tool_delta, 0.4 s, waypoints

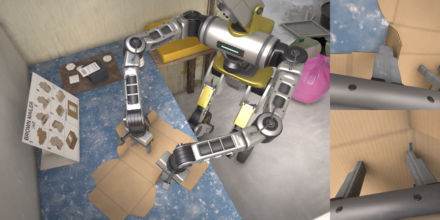R -150 961 543, 0 100 0, -79 0 61, 66. L -50 924 392, -35 93 10, -72 -33 61, 0. Base. Camera 975, -4 79 61, 100 5 0

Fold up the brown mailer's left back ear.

R499499511500500499501 L499529526500504501501 B500500501
